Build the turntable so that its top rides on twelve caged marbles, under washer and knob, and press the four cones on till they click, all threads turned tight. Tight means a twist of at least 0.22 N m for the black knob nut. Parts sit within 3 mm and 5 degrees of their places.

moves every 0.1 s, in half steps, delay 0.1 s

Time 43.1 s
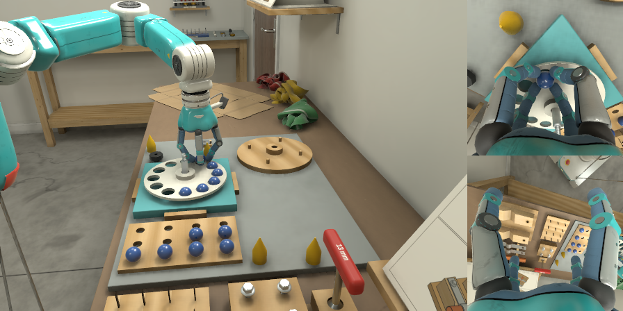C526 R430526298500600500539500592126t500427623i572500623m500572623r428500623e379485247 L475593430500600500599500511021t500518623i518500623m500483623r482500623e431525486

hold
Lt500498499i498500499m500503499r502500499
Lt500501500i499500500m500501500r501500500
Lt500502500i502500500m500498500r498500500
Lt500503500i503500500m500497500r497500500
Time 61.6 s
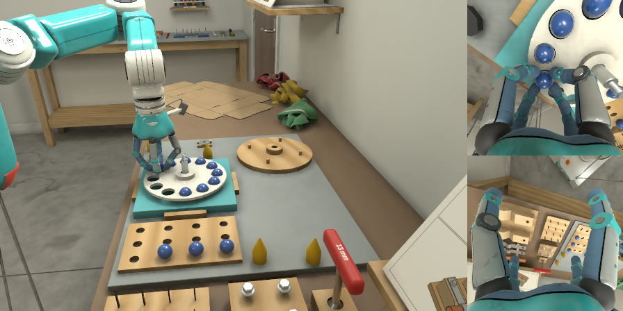C526 R430526298500600501539500592126t500427623i572500623m500572623r428500623e379485247 L453593421500600500599500511022t500517622i519500623m500482623r483500622e429522487

Li499500500m500501500r501500500
Lt500501500i501500500m500499500r499500500
Lt500502500i502500500m500498500r498500500
Lt500504500i503500500m500497500r497500500
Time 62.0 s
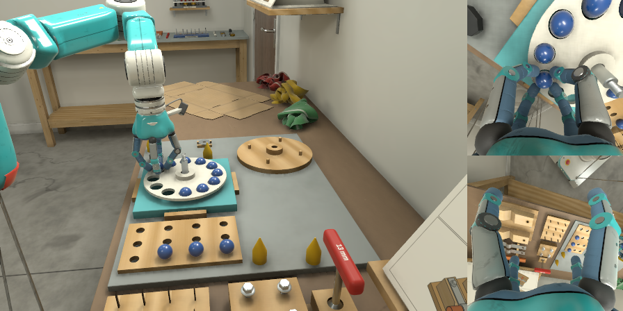C526 R430526298500600500539500592126t500427623i572500623m500572623r428500623e379485247 L453593421500600500599500511024t500518623i520500623m500480623r482500623e429522487

Lt500503500r497500500
Lt500503500i502500500m500498500r496500500
hold
L498494500i501500500m500499500
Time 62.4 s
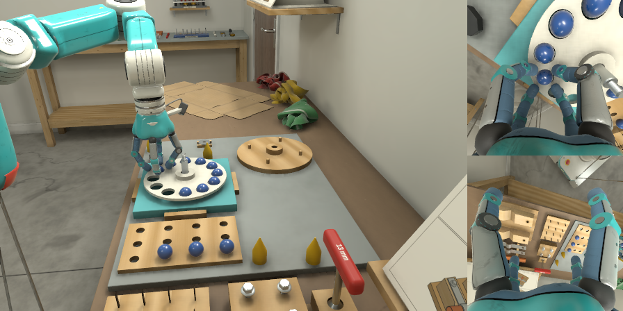C526 R430526298500600501539500592126t500427623i572500623m500572623r428500623e379485247 L453592421500600500599500511030t500522623i522500623m500478623r479500623e429522487

L498468500500508500500
L500442496500516500500t500501500
L506430472500522500500
L510440445500524500500
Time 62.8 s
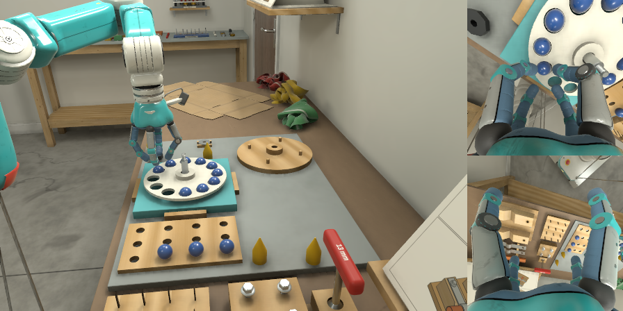C526 R429526298500600500539500592126t500427623i572500623m500572623r428500623e379485247 L453583418500600500600500501032t500523623i523500623m500477623r477500623e430519486

L517468419500526500500e578556445
L522496401500528500500
L523510393500530500500
L523514393500530500500
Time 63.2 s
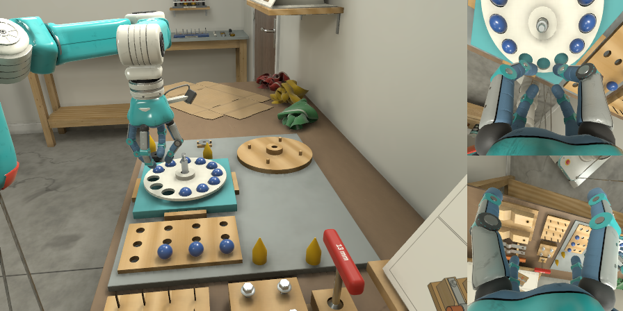C526 R430526298500600500539500592126t500427623i572500623m500572623r428500623e379485247 L457580401500600500599500483032t500523623i523500623m500477623r477500623e443529475

L523514397500530500500
L521514397498530500500
L521514397498530498500
L523516399500528498500
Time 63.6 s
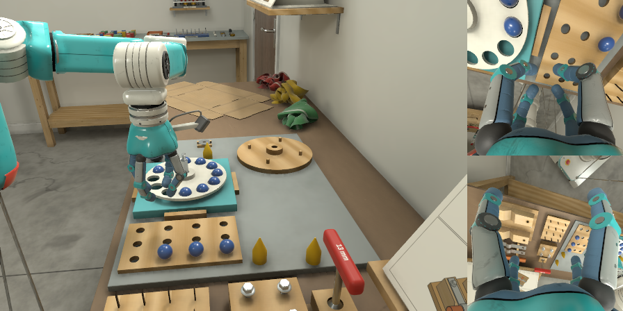C526 R430526298500600500539500592126t500427623i572500623m500572623r428500623e379485247 L462583378499600500592500461032t500523623i523500623m500477623r477500623e457540453

L520532407500526500500
L515550423498526500500
L509558454498522498500
L503552486500518498500
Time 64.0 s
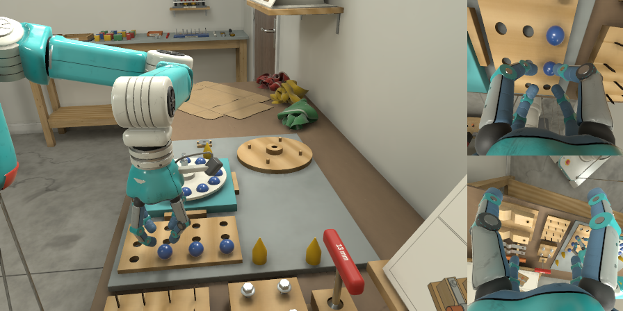C526 R430526298500600501539500592126t500427623i572500623m500572623r428500623e379485247 L467592359500600500582500443032t500523623i523500623m500477623r477500623e462545433

L498530502500512500500
L498508502498504500500
hold
hold
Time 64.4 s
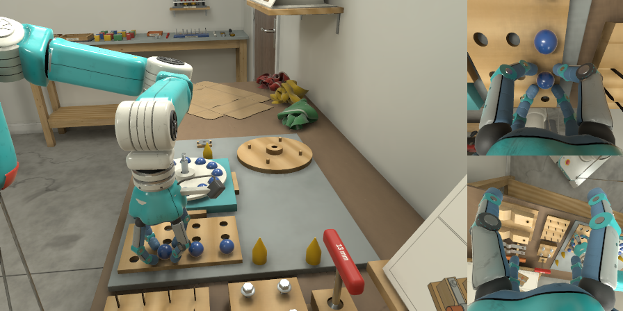C526 R430526298500600501539500592126t500427623i572500623m500572623r428500623e379485247 L467598359500600500578500438032t500523623i523500623m500477623r477500623e461549431

Lt500497500i496500500m500504500r503500500
Li495500500m500505500r504500500
Lt500496500m500505500
Lt500496500i496500500m500504500r504500500
hold
Lt500499499i496500498m500504498r503500498
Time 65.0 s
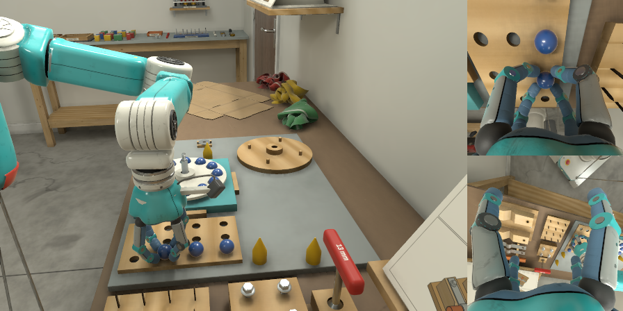C526 R430526298500600501539500592126t500427623i572500623m500572623r428500623e379485247 L467598359500600500578500438023t500519623i518500623m500482623r481500623e461549431

L498492502t500499499i495500498m500505498r504500498
L498466502500502500500i496500498
L495440508500506500500r503500499
L487434539500510500500
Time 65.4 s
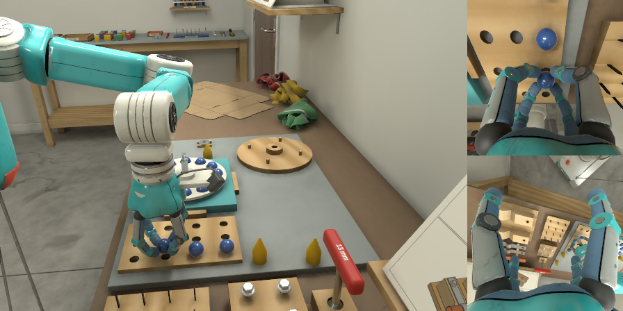C526 R430526298500600501539500592126t500427623i572500623m500572623r428500623e379485247 L467593359500600500578500437022t500519622i517500623m500483623r482500622e461547431

L477444575500510500500
L470462596500510500500m500503498
L467476604500510500500
L467482606500512500500
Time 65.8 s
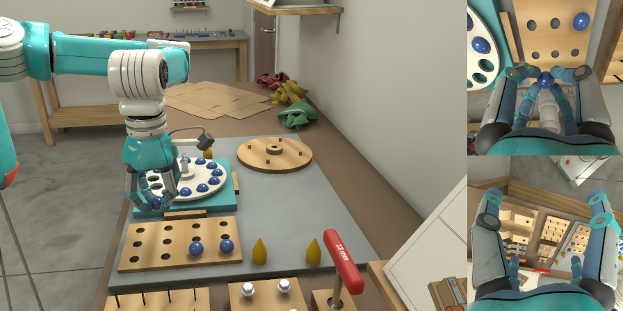C526 R430526298500600501539500592126t500427623i572500623m500572623r428500623e379485247 L462584376500600500572500431022t500519622i517500623m500483623r482500623e460541445

L469484606500512500500
L469486608502512500500
L467490604502512500500
L470514592500510500500
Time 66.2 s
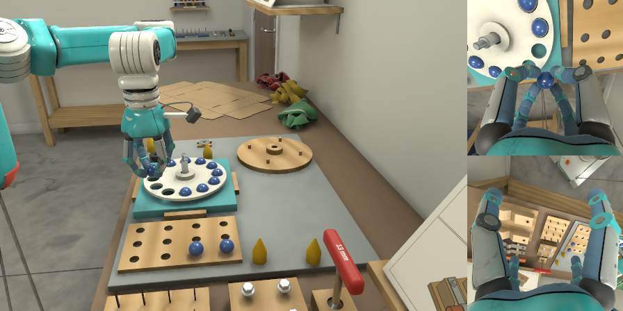C526 R430526298500600501539500592126t500427623i572500623m500572623r428500623e379485247 L455581401501600500565499424022t500519622i517500623m500483622r482500623e445531473

L477538577500510500500m500503499
L487552547502510500500
L495552516502508502500
L500534500i497501499r503501499
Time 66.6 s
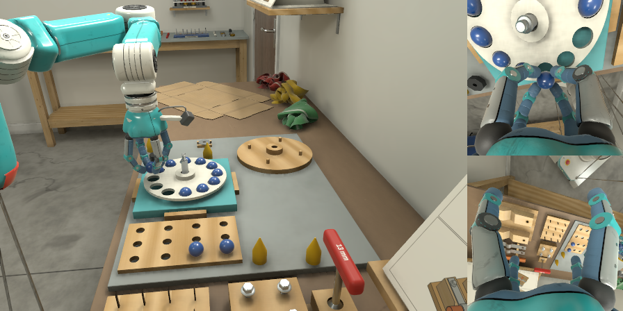C526 R429526298500600501539500592126t500427623i572500623m500572623r428500623e379485247 L451589412500600500560500420022t500519622i517500623m500483623r482500623e436527482

Li497501499r503501499
L498498500i497501499r503501499
Li497501498r503501498
Li497501499m500502499r503501499
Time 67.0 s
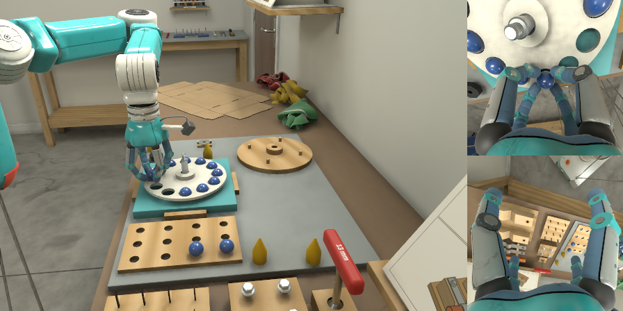C526 R430526298500600501539500592126t500427623i572500623m500572623r428500623e379485247 L451593412500600500560500420022t500519622i517500623m500483623r482500622e436529482

Lt500499500i499500500m500501500r501500500
L500498502498500498500t500501500i501500500m500499500r499500500
Lt500502500i502500500m500498500r498500500
L498498500500500500500t500503500i503500500m500497500r497500500
L498498500t500502500
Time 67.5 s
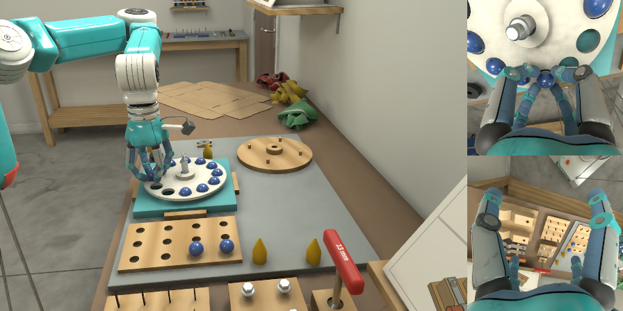C526 R430526298500600500539500592126t500427623i572500623m500572623r428500623e379485247 L452593412501600500560499420025t500520623i519500623m500481623r480500623e436529482

Li504500500m500497500r498500500
Lt500501500
L498492500m500498500r499500500
L498470500500498500500
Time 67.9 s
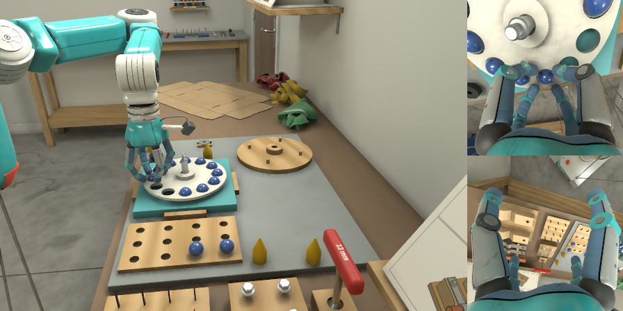C526 R430526298500600501539500592126t500427623i572500623m500572623r428500623e379485247 L452593412500600500560500420030t500522623i522500623m500479623r478500623e436529482

L500448496500494500500
L514440475500492500500
L527446450500492500500m500499500
L539470426500492500500r499500500e567532432
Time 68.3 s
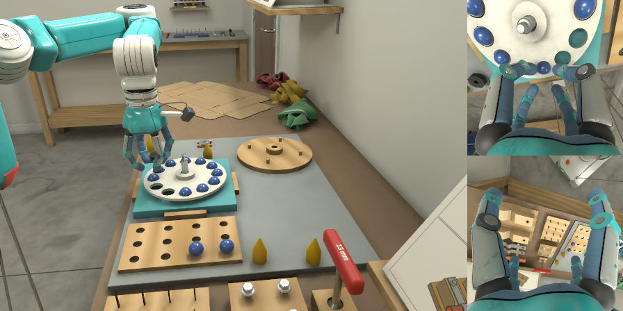C526 R429526298500600500539500592126t500427623i572500623m500572623r428500623e379485247 L454582408500600500563500422031t500522623i523500623m500477623r478500623e441528478

L543494417500490500500t500501500
L546506413500490500500
L546510411500490500500
L546510413500490500500
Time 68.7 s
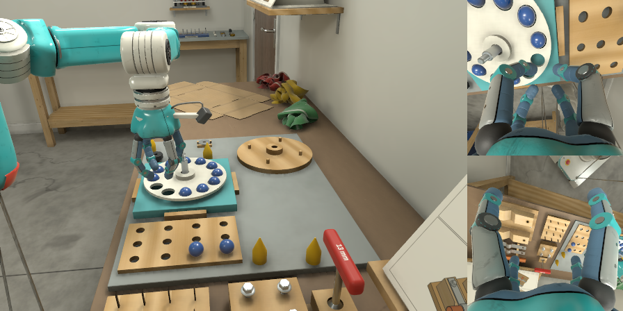C526 R430526298500600500539500592126t500427623i572500623m500572623r428500623e379485247 L462581393500600500568500426033t500523623i523500623m500477623r477500623e452535464

L546510413500490498500
L546512413498490498500
L546516415498490498500
L541532424500490498500
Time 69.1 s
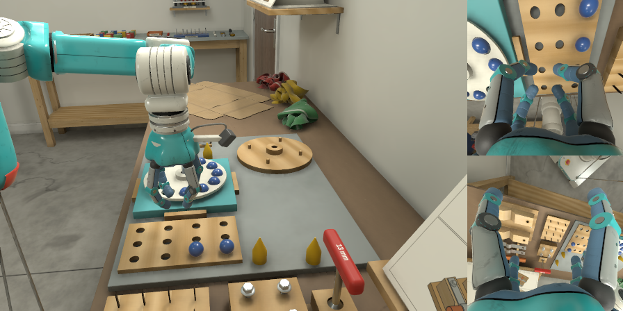C526 R430526298500600500539500592126t500427623i572500623m500572623r428500623e379485247 L472584373500600500573500432033t500523623i523500623m500477623r477500623e460540444

L530550440500492500500
L516554467498492500500
L505548492498494498500
L498528502
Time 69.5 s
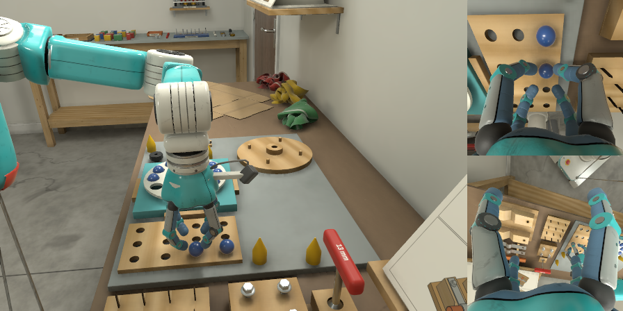C526 R430526298500600501539500592126t500427623i572500623m500572623r428500623e379485247 L479594360499600500577501437033t500523623i523500623m500477623r477500623e462545430

hold
L498498500
hold
Lt500497500i496500500m500504500r503500500
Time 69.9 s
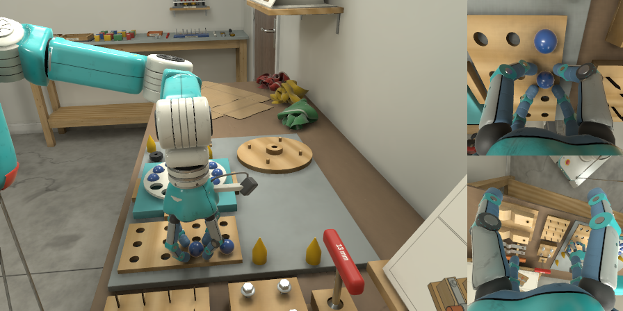C526 R430526298500600501539500592126t500427623i572500623m500572623r428500623e379485247 L479598360500600500578499438033t500523623i523500623m500477623r477500623e462547431

Lt500496500r504500500
Li495500500m500504500
Lt500496500i495500500m500505500r504500500
Lt500499500i499500500m500501500r501500500
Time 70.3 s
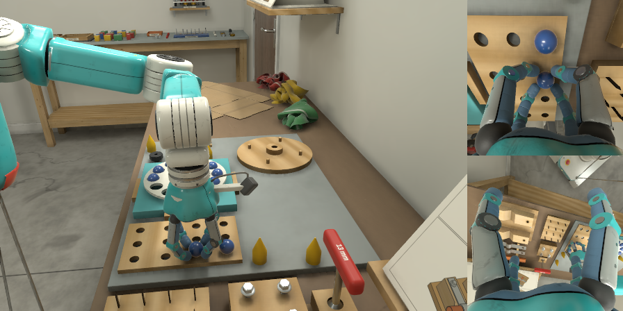C526 R430526298500600501539500592126t500427623i572500623m500572623r428500623e379485247 L479598360500600500578499438024t500519623i518500623m500481623r481500623e462547431

Lt500497499i495500498m500505498r505500498
L498492502500498500500t500498499
L498470502500496500500t500497499i495500498
L496444506500494500500r504500499
L482436531500492500500
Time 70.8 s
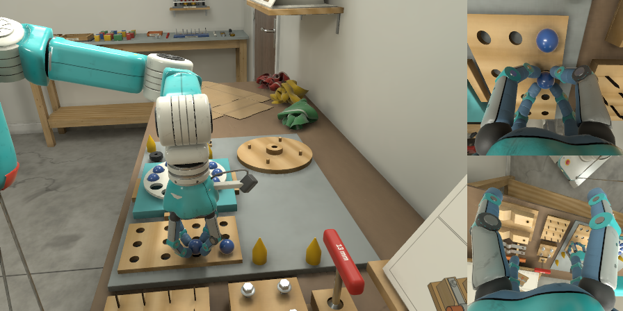C526 R430526298500600501539500592126t500427623i572500623m500572623r428500623e379485247 L479594360500600500579499439022t500518622i517500623m500483622r482500622e462545431

L466440560500490500500
L453458579500488500500
L448474587500488500500
L448482589500490502500
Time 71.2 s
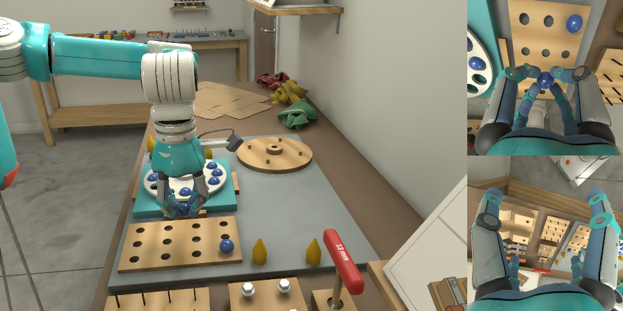C526 R430526298500600501539500592126t500427623i572500623m500572623r428500623e379485247 L472584374501600499584499446022t500518623i517500623m500483622r482500623e459540447

L448484591500490502500
L446486591502488500500
L448492587502488500500
L457516575500490502500
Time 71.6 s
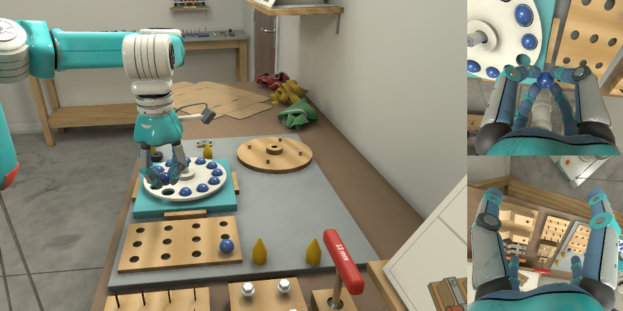C526 R430526298500600501539500592126t500427623i572500623m500572623r428500623e379485247 L461581393501600500588499453022t500518623i517500623m500483622r482500623e450534467

L466542560500490502500
L480554535500490500500
L493550512500492500500
L498530500
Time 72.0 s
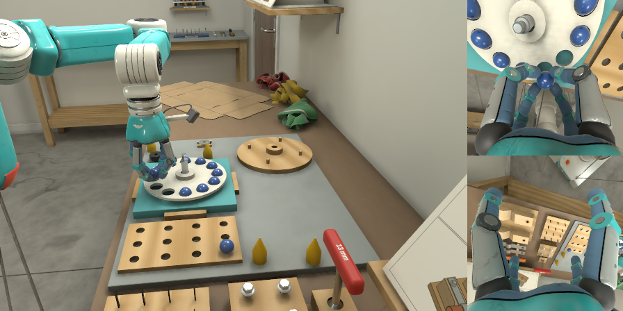C526 R430526298500600501539500592126t500427623i572500623m500572623r428500623e379485247 L455590404500600500592500460022t500518623i517500623m500483622r482500623e443535476

hold
hold
hold
Lt500499499i498500499m500502499r502500499
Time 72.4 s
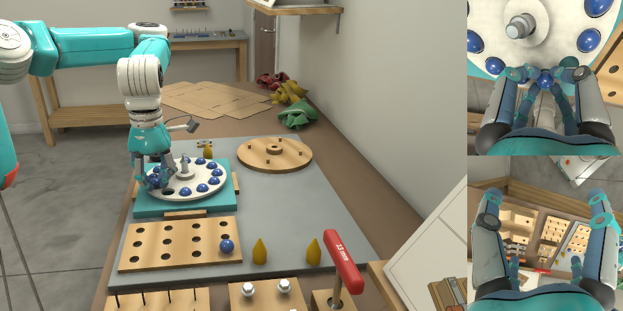C526 R430526298500600501539500592126t500427623i572500623m500572623r428500623e379485247 L455593404500600500592500461022t500518623i517500623m500483622r482500623e443536476

Lt500501500i499500500m500501500r501500500
Lt500502500i502500500m500498500r498500500
Lt500503500i503500500m500497500r497500500
Lt500503500i503500500m500497500r497500500
Li504500500m500497500
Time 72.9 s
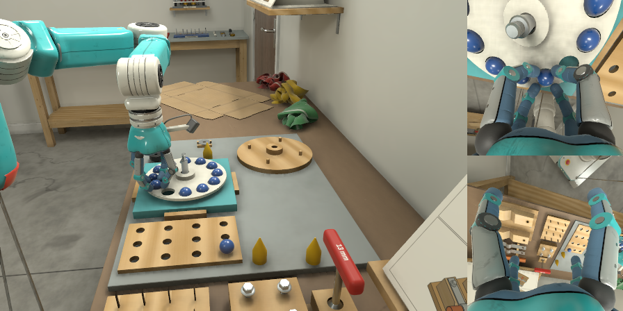C526 R430526298500600501539500592126t500427623i572500623m500572623r428500623e379485247 L455593404500600500592500461028t500521623i520500623m500480623r479500623e443536476

Lm500497500r498500500
Lt500501500
L500484500500502500500
L500460500500504500500i501500500
L509442491500506500500
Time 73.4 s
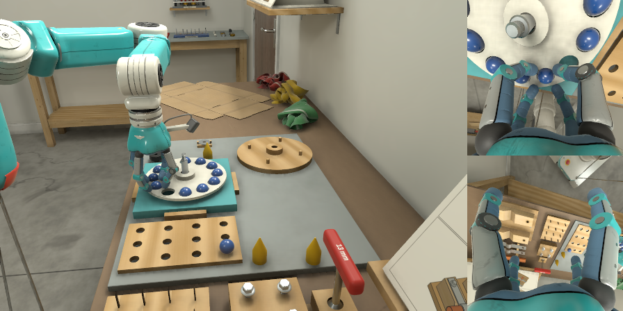C526 R430526298500600500539500592126t500427623i572500623m500572623r428500623e379485247 L455592404500600500592500460032t500523623i522500623m500477623r477500623e443536475

L524440471500508500500
L543456451500508500500
L556482435500508500500
L561502428500510500500
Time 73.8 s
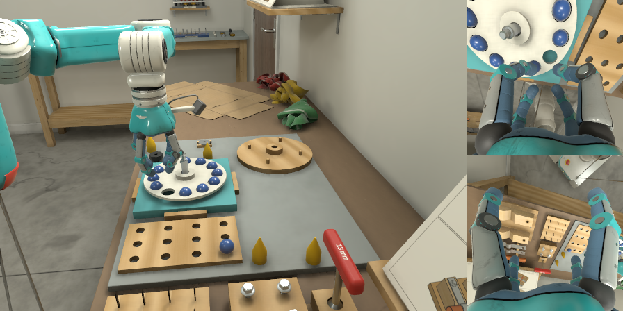C526 R430526298500600500539500592126t500427623i572500623m500572623r428500623e379485247 L462580396500600500589500455032t500523623i523500623m500477623r477500623e451535465

L563510426500510500500
L563510428500510498500
L563510428500510498500
L563510428500510498500
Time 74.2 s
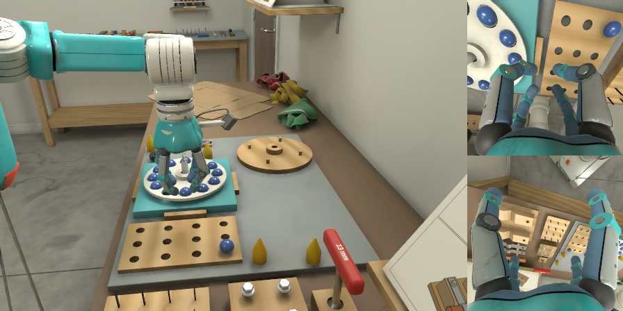C526 R430526298500600500539500592126t500427623i572500623m500572623r428500623e379485247 L474582382500600500586500449032t500523623i523500623m500477623r477500623e458539452

L563514428500510498500
L556524435500510498500
L548542445498510500500
L532554464498508500500
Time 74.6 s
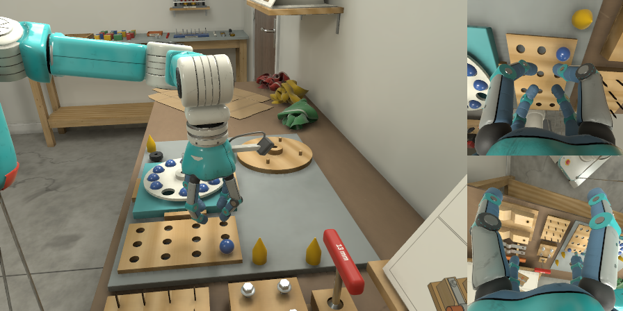C526 R430526298500600500539500592126t500427623i572500623m500572623r428500623e379485247 L487587366500600501582501442032t500523623i523500623m500477623r477500623e462541434

L513552485500506498500
L500538498500504498500
hold
hold
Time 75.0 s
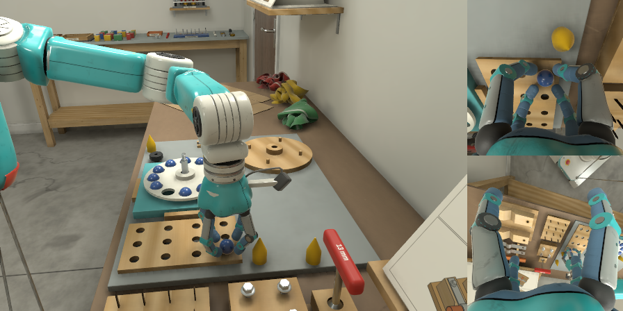C526 R430526298500600500539500592126t500427623i572500623m500572623r428500623e379485247 L492598361500600500579500438032t500523623i523500623m500477623r477500623e462546427

hold
hold
L498498502t500496500i496500500m500504500r504500500
hold
Lt500496500i496500500r504500500
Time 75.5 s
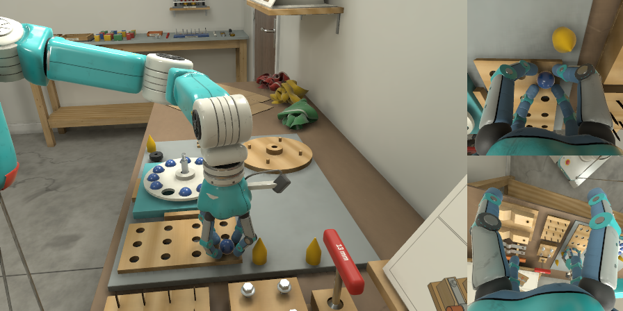C526 R430526298500600501539500592126t500427623i572500623m500572623r428500623e379485247 L492598361500600500579500438029t500521623i522500623m500479623r479500623e462546428

Lt500496500i496500500m500504500r504500500
Lt500499499i497500499m500502499r503500499
Lt500498499i496500498m500503498r505500498
L498484500500504500500t500497499i495500499m500504499r506500498
